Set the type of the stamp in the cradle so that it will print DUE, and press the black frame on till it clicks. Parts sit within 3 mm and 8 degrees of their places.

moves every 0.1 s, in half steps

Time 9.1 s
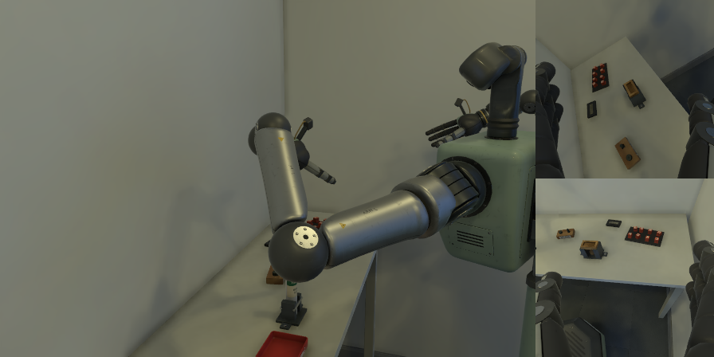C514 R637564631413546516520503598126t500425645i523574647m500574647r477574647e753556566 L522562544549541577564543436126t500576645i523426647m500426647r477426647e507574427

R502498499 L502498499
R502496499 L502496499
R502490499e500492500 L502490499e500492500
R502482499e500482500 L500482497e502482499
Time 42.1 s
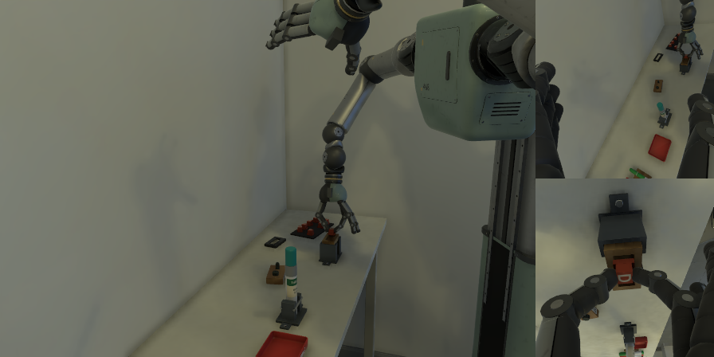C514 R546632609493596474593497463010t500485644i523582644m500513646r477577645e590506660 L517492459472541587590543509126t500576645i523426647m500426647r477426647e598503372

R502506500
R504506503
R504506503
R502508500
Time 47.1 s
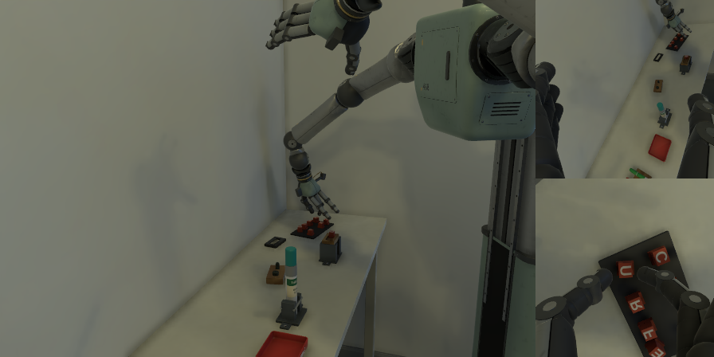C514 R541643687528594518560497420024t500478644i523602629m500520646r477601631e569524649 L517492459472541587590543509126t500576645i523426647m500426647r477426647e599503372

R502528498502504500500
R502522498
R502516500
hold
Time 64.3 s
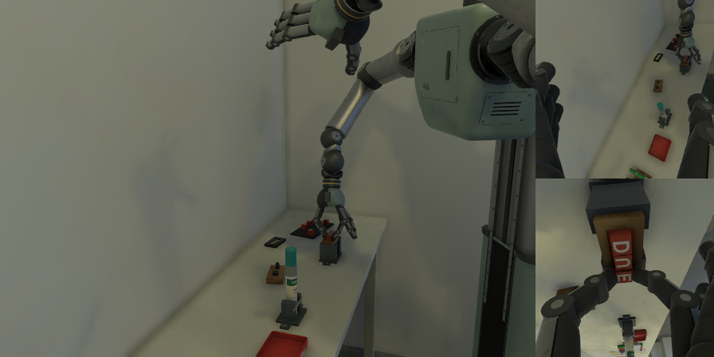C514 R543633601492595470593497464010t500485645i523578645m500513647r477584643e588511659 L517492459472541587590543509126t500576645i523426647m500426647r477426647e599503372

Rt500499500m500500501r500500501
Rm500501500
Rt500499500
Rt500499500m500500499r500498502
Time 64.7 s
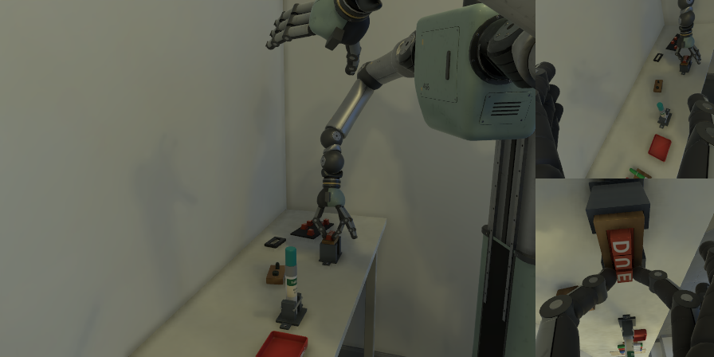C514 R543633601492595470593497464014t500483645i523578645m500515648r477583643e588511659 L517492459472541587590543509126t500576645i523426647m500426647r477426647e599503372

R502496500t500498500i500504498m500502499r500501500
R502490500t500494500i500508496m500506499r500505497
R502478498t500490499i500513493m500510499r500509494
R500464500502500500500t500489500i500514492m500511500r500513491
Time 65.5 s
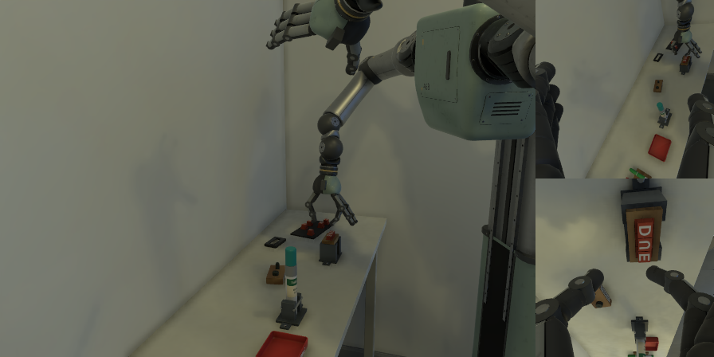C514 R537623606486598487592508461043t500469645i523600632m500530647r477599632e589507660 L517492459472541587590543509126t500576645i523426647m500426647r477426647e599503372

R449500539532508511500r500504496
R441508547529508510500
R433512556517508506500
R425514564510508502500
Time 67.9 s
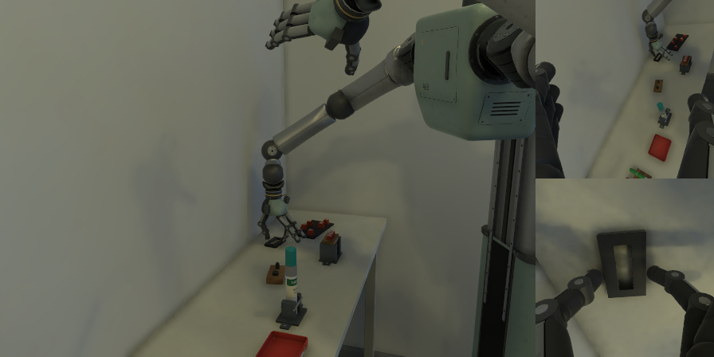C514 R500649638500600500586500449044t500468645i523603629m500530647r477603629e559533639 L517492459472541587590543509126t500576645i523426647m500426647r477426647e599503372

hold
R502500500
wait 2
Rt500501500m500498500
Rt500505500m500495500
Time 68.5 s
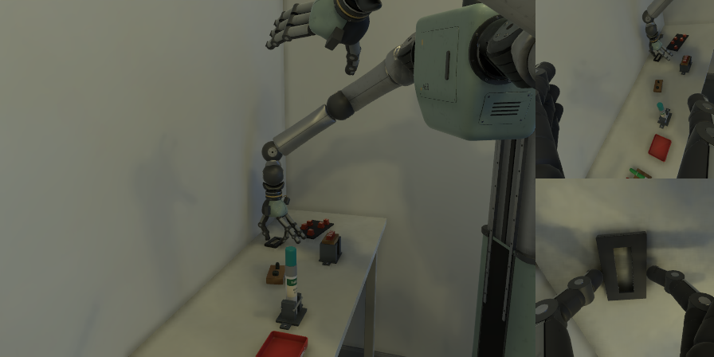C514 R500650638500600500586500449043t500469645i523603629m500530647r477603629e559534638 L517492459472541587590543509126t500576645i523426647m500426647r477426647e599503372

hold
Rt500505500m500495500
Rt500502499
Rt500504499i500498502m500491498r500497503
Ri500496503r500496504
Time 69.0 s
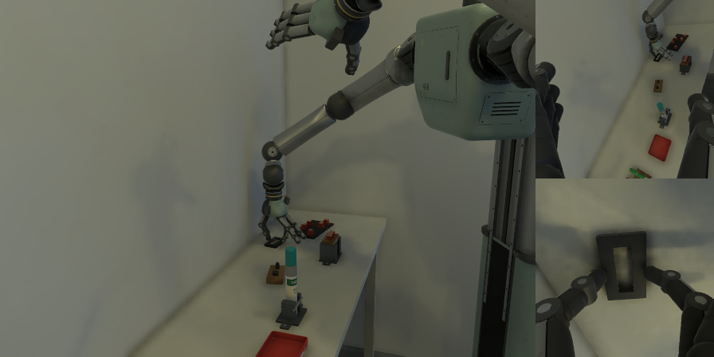C514 R500650638500600500586500449036t500472645i523603629m500526647r477602629e559534638 L517492459472541587590543509126t500576645i523426647m500426647r477426647e599503372

Rt500506499i500496504m500491498r500495504
Rt500506499i500496503m500492498r500494505
R502498500t500506499i500494505m500493498r500495504
Rt500506499i500494505m500492498r500494505
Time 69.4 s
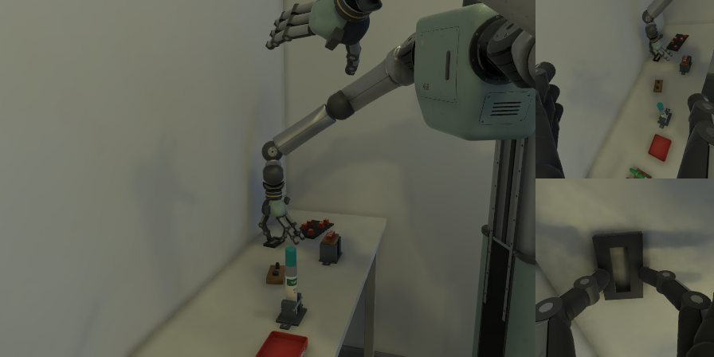C514 R500650638500600500586500449028t500475644i523597634m500521646r477596635e559534638 L517492459472541587590543509126t500576645i523426647m500426647r477426647e599503372

R502496500t500507498i500494505m500490497r500494504
Ri500497502m500489496
R502494500t500508498m500488496r500498501
Rt500509497i500499501m500486495r500496503
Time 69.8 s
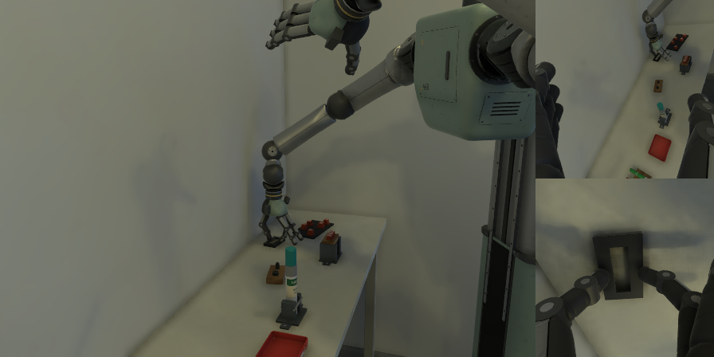C514 R500649638500600500586500449028t500475644i523590639m500521646r477590639e559533639 L517492459472541587590543509126t500576645i523426647m500426647r477426647e599503372

R502494498t500510497m500485495r500494504
R502490498t500511497i500501500m500484494
R502474500i500499500r500497501
R504458499502500502500r500498501
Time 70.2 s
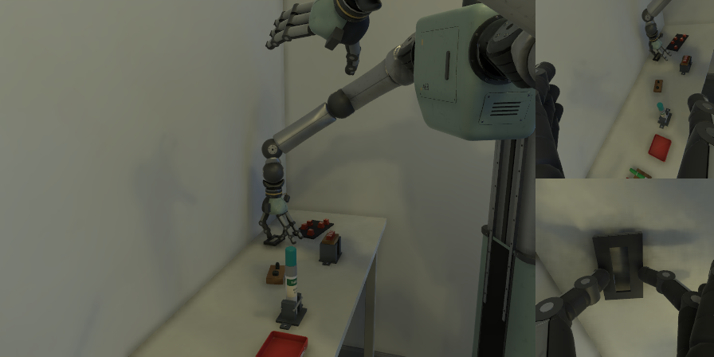C514 R500647638500600500586500449028t500475644i523590639m500521646r477585642e560532640 L517492459472541587590543509126t500576645i523426647m500426647r477426647e599503372

R517442489506498509500r500498501
R533432478510496519500i500502499r500496502
R548430463514496523500
R561438449514494523500
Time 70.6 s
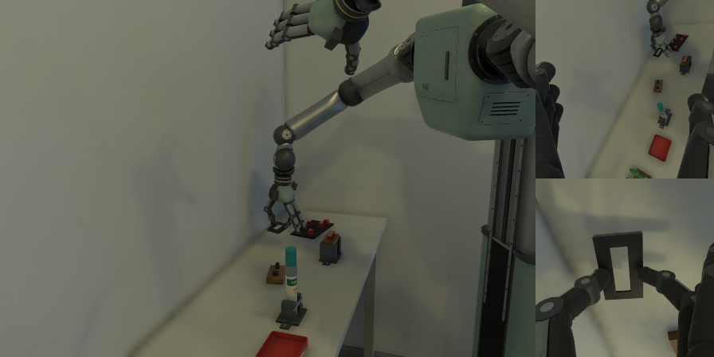C514 R505633634488599507586514451028t500475644i523586642m500521646r477582644e572522651 L517492459472541587590543509126t500576645i523426647m500426647r477426647e599503372

R569446441507492516500r500498501
R572452439501492504500
R574456440500494498500
R574458438498494498500
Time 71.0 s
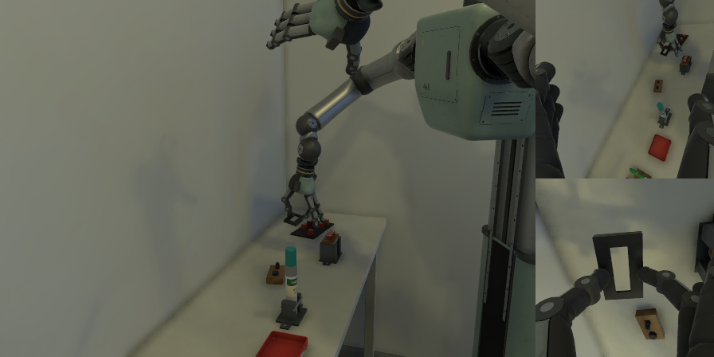C514 R520622621482598511587521456028t500475644i523589640m500521646r477580645e581514657 L517492459472541587590543509126t500576645i523426647m500426647r477426647e599503372

R576462440495492493500
R573468442493492486500
R569478445490494478500
R562490449488494471500e475510491
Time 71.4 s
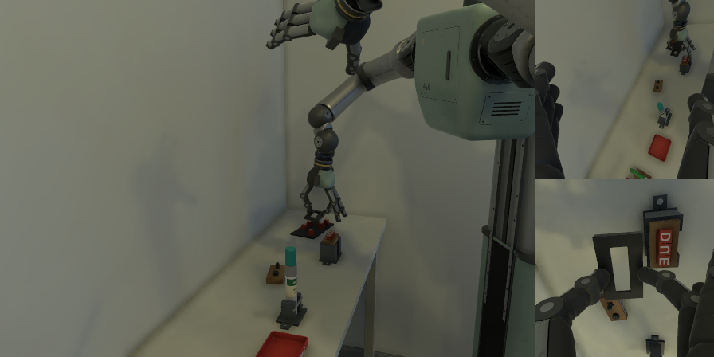C514 R536616608490599505591511460028t500475644i523589640m500521646r477580645e583512658 L517492459472541587590543509126t500576645i523426647m500426647r477426647e599503372

R547514461487496473500
R532538472490496480500
R520546484495498487500
R507536495
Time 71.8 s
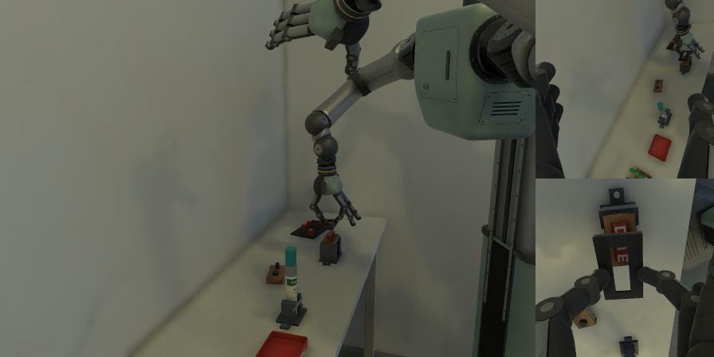C514 R543622601506600498592494462028t500475644i523589640m500521646r477580645e578517655 L517492459472541587590543509126t500576645i523426647m500426647r477426647e599503372

R504518501
hold
hold
hold
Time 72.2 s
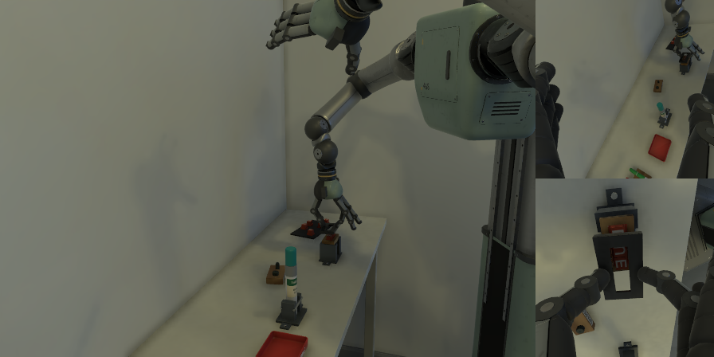C514 R544624601506600498592494462028t500475644i523589640m500521646r477580645e578518655 L517492459472541587590543509126t500576645i523426647m500426647r477426647e599503372

hold
hold
R500500502
hold
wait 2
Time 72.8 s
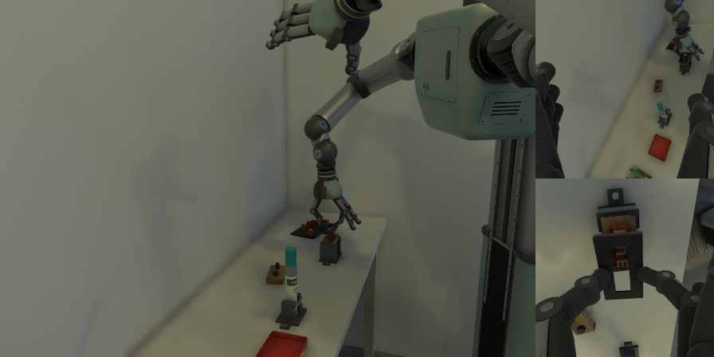C514 R543625601506600498592494462028t500475644i523589640m500521646r477580645e578518655 L517492459472541587590543509126t500576645i523426647m500426647r477426647e599503372

R503502505
R506506509
R508512512
R510514512
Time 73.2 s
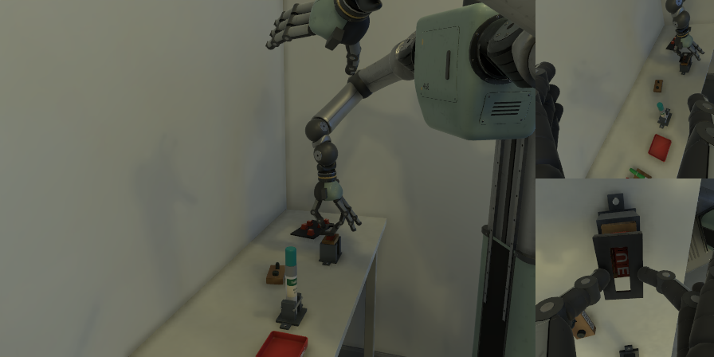C514 R544627603506600498592494462028t500475644i523589640m500521646r477580645e579518655 L517492459472541587590543509126t500576645i523426647m500426647r477426647e599503372

R509514508
R505514505
R504512503
R502506500
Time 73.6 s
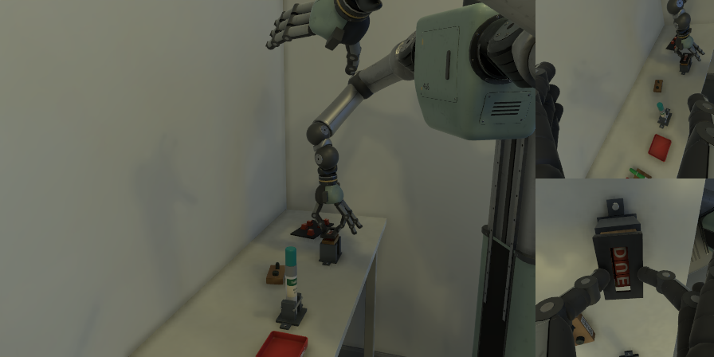C514 R545630604506600498592494462028t500475644i523589640m500521646r477580645e580518655 L517492459472541587590543509126t500576645i523426647m500426647r477426647e599503372

R502502500500500498500
hold
hold
R502500500
R502504500
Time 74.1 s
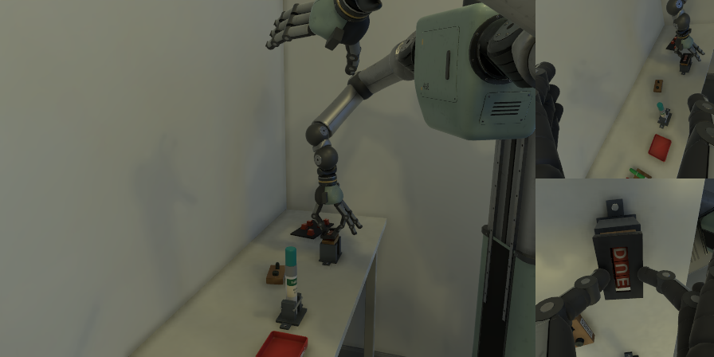C514 R545630604507600498592493462028t500475644i523589640m500521646r477580645e579519655 L517492459472541587590543509126t500576645i523426647m500426647r477426647e599503372

R502508500
R502506502498500502500
R502502502495500503500
R502500500500500502500
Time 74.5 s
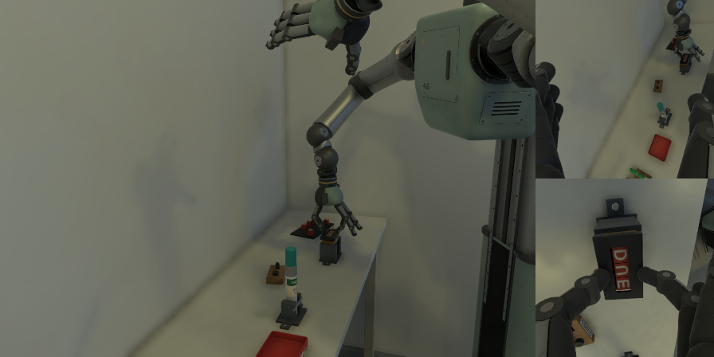C514 R545631604506600497592493462028t500475644i523589640m500521646r477580645e580519655 L517492459472541587590543509126t500576645i523426647m500426647r477426647e599503372

hold
R500500500500500500500
hold
hold
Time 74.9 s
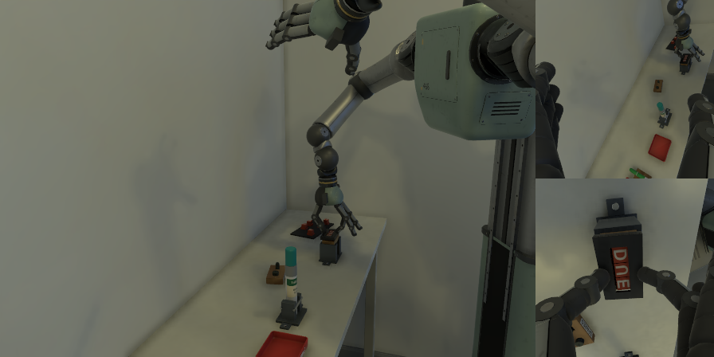C514 R545631604506600497592493462028t500475644i523589640m500521646r477580645e580519655 L517492459472541587590543509126t500576645i523426647m500426647r477426647e599503372

hold
hold
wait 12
R502494502498500502500
R502488502
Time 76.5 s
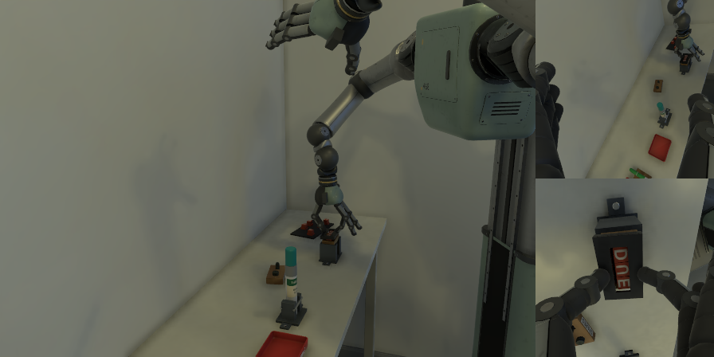C514 R545630605505600496592494462028t500475645i523589640m500521646r477580645e580518655 L517492459472541587590543509126t500576645i523426647m500426647r477426647e599503372

R502482502
R500480500
R497480493
R497482485
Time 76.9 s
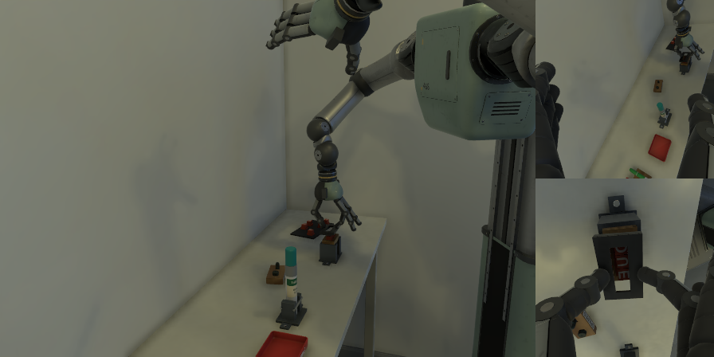C514 R544626604505600496592494462028t500475645i523589640m500521646r477580645e581516656 L517492459472541587590543509126t500576645i523426647m500426647r477426647e599503372

R495488483
R497494483
R498498489
R501498496
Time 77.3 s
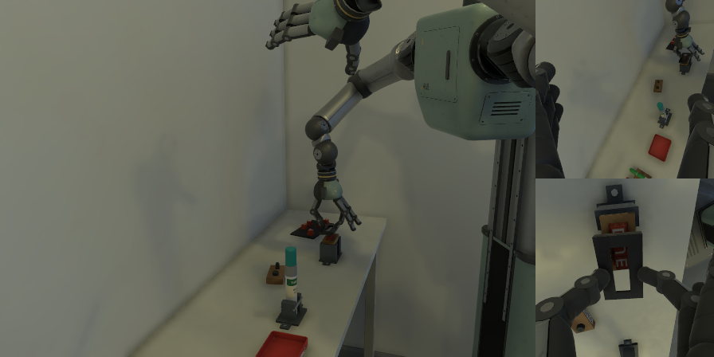C514 R543625601505600496592494462028t500475645i523589640m500521646r477580645e579518655 L517492459472541587590543509126t500576645i523426647m500426647r477426647e599503372

hold
hold
R505502505
R508506510502500500500
R510510512502498498500
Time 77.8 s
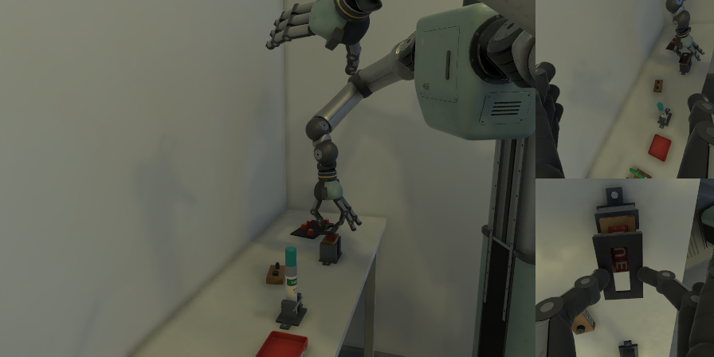C514 R544626602505600497592494462028t500475645i523589640m500521646r477580645e579518655 L517492459472541587590543509126t500576645i523426647m500426647r477426647e599503372

R508512512502498498500
R508514510
R507514507502500500500
R503510505
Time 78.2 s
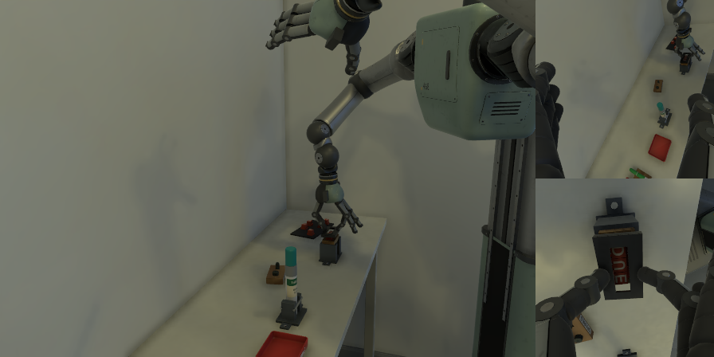C514 R545629604506600498593494463028t500475645i523589640m500521646r477580645e580518655 L517492459472541587590543509126t500576645i523426647m500426647r477426647e599503372

R502506502
hold
hold
hold
R500502498
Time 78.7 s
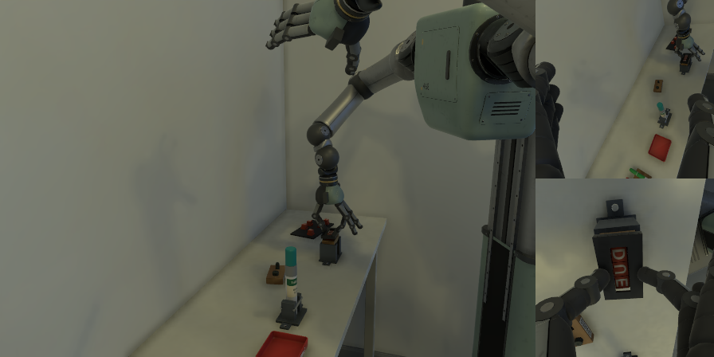C514 R545630604506600498593494463028t500475645i523589640m500521646r477580645e580519655 L517492459472541587590543509126t500576645i523426647m500426647r477426647e599503372

R500506498
R502506500
R501502504496500501500
R501502504
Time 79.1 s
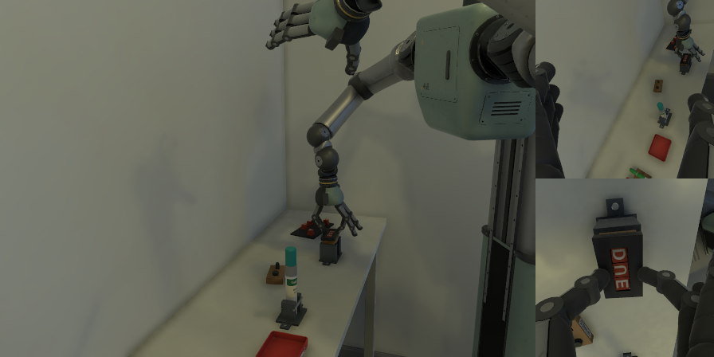C514 R545631604506600497593493463028t500475645i523589640m500521646r477580645e580519655 L517492459472541587590543509126t500576645i523426647m500426647r477426647e599503372

R502502502498500502500
R502504498
hold
R502500500
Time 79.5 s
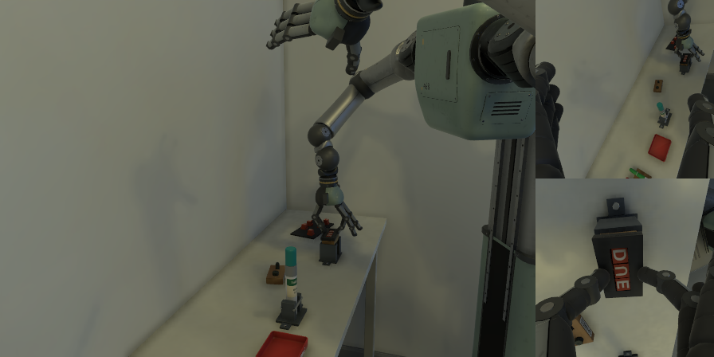C514 R545631605505600497593494463028t500475644i523589640m500521646r477580645e580519655 L517492459472541587590543509126t500576645i523426647m500426647r477426647e599503372

hold
R502500498
hold
hold
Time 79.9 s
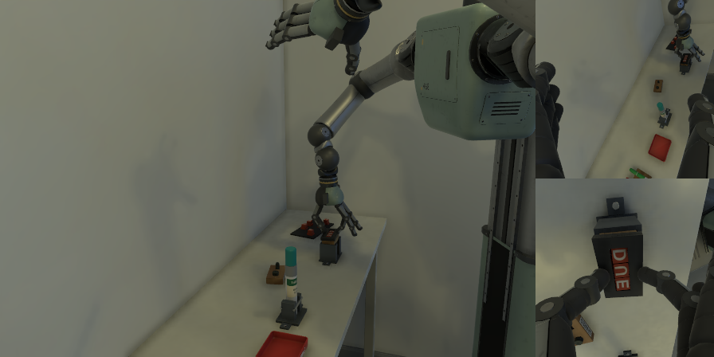C514 R545631604505600496593494463028t500475645i523589640m500521646r477580645e580519655 L517492459472541587590543509126t500576645i523426647m500426647r477426647e599503372

hold
R502492500
R502486500
R502482500496500501500
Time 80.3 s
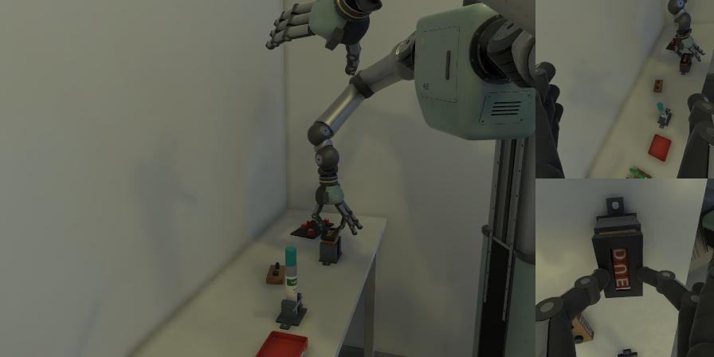C514 R545630604505600496593494463028t500475645i523589640m500521646r477580645e581518655 L517492459472541587590543509126t500576645i523426647m500426647r477426647e599503372

R502478500493500503500
R501478496493500503500
R499482487491502502500
R497488483491502504500
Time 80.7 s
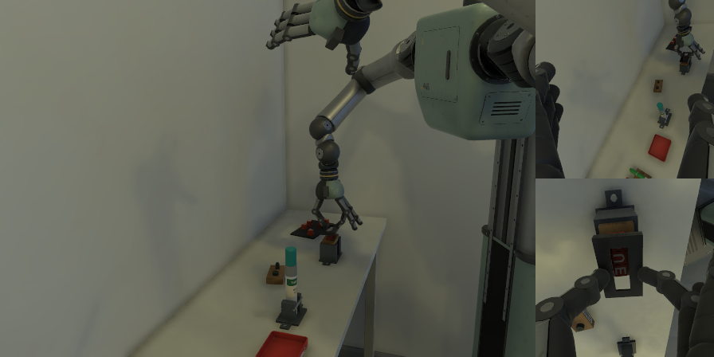C514 R545626603504600491593493463028t500475645i523589640m500521646r477580645e583514657 L517492459472541587590543509126t500576645i523426647m500426647r477426647e599503372

R497494485493500503500
R498498491
hold
R502498500500500502500
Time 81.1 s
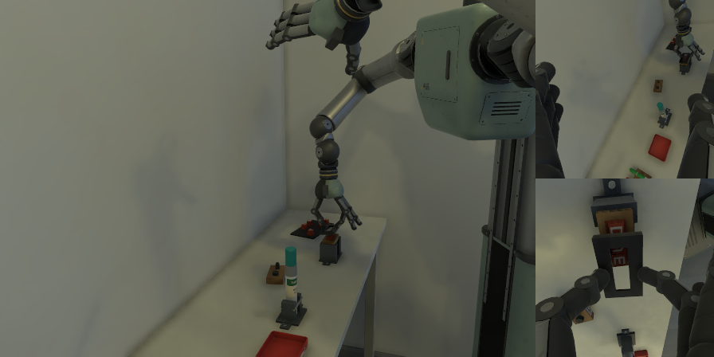C514 R544625601502599488593493463028t500475645i523589640m500521646r477580645e583514657 L517492459472541587590543509126t500576645i523426647m500426647r477426647e599503372

hold
hold
hold
hold
R503502505502500498500
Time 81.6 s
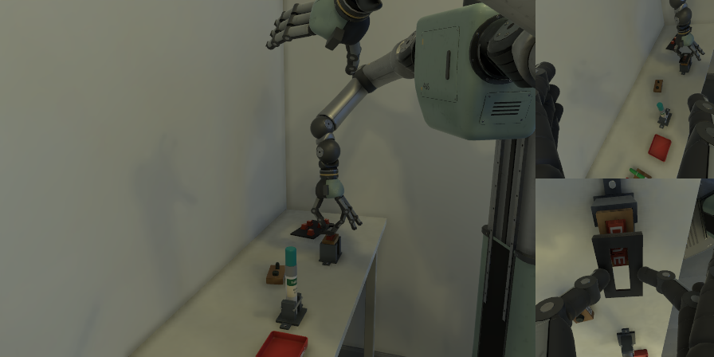C514 R544625601502599488593494463028t500475645i523589640m500521646r477580645e584514657 L517492459472541587590543509126t500576645i523426647m500426647r477426647e599503372

R504506509
R505510513504498499500
R509514514504498499500
R508514512504500499500
